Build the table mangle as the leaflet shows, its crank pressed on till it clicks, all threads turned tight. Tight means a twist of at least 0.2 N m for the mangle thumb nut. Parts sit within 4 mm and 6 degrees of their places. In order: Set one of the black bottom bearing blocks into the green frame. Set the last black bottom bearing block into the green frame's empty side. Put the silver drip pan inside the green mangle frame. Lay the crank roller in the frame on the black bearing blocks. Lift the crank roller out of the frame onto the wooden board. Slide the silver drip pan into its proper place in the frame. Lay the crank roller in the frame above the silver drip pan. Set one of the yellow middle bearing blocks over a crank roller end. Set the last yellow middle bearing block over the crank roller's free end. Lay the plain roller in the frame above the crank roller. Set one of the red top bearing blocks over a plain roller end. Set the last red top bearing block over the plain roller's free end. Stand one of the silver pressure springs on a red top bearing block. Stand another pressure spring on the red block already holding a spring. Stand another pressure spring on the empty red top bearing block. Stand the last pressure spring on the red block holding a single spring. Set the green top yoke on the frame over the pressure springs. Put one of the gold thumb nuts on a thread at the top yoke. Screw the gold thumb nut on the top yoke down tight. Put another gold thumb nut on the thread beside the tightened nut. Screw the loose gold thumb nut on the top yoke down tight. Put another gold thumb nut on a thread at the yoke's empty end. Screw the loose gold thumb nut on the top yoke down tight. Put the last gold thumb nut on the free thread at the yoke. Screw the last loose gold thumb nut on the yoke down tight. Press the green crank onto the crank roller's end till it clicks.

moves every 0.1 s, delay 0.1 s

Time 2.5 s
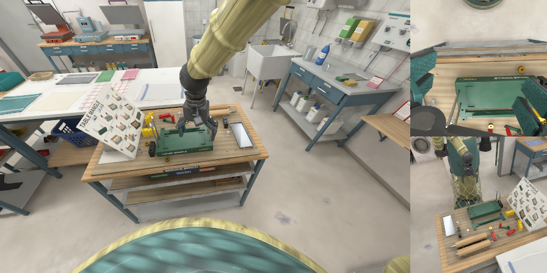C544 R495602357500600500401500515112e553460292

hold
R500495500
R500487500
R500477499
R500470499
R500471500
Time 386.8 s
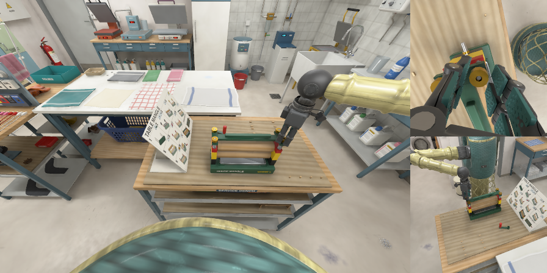C544 R584608362500600500453501412033e674538282

R499500500500447499500
R499499500500447499500e502508501
R499499499500448500500
R500500499500448500500
R500500500500448499500e501506502
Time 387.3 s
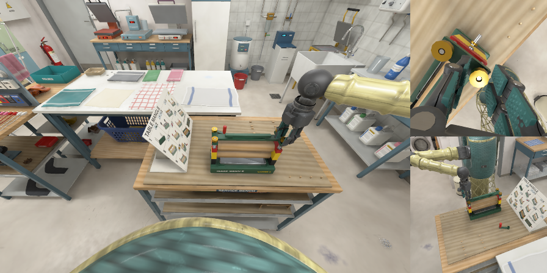C544 R584608362500600500547500412033e675542282

R499500500500447499500
R499500500500447500500e502507500
R499499500500447500500
R500500500500448499500e502508501
R499500500500451499500
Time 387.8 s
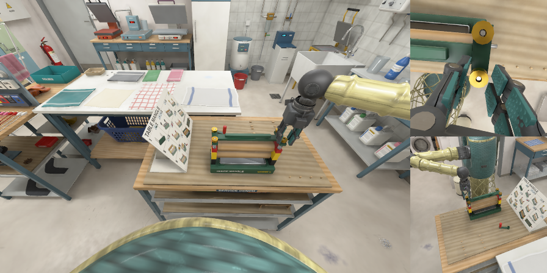C544 R584608362500600501599500490033e676544283

R499500500500469500500
hold
hold
hold
R500500500500522500481
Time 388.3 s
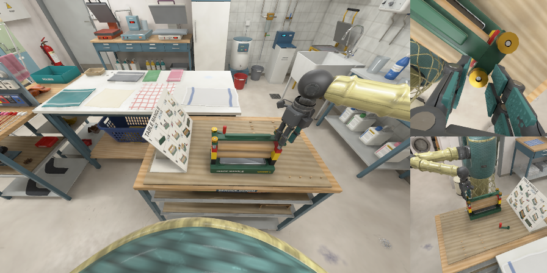C544 R584608362500600501593500536033e676546283

R500500500500543500500e499497500
R499500500500552500500
R499500500500553501500e499495499
R499500500500553501500
R499500500500552500500e499495500
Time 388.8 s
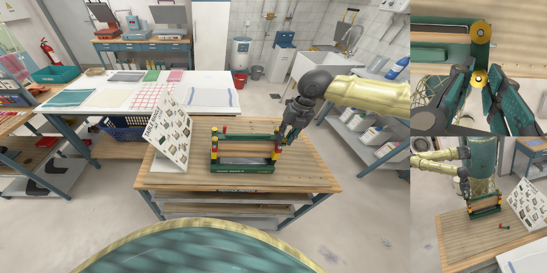C544 R584608362500600501594500467022e675544282

R499500500500552500500
R499500500500553501500e499496499
R499500500500553501500
R499500500500552500500e500496499
R499500500500552500500
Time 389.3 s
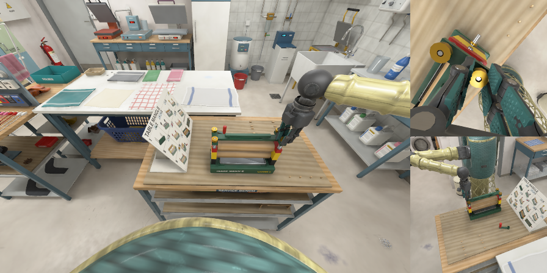C544 R584608362500600500525500403022e675541282

R499500500500553500500
R499500500500553501500e499494498
R499500500501553501500
R499500500501553500500e499495499
R499500500500552500500
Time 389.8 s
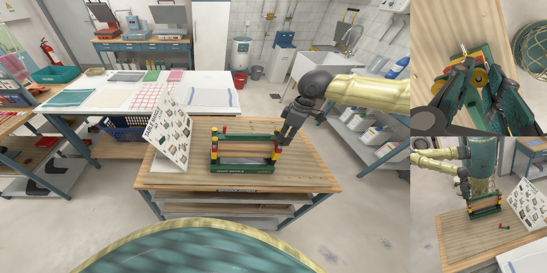C544 R584608362500600501434500425022e674537281

R499500500500552500500e498494500
R499500500500553501500
R499500500500553501500e498494499
R499500500500552501500
R499500500500552501500e497492499
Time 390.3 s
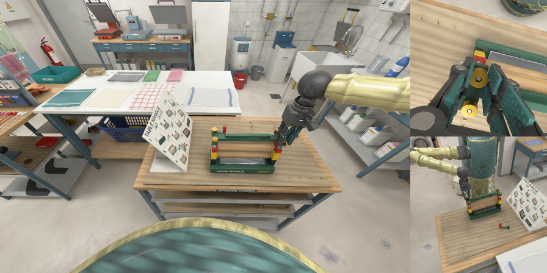C544 R584608362500600501401500513022e673533281

R499500500500553501500e498494499
R499500500500553501500
R499500500500552501500e498494499
R499500500500552501500
R499500500501553501500e497492498
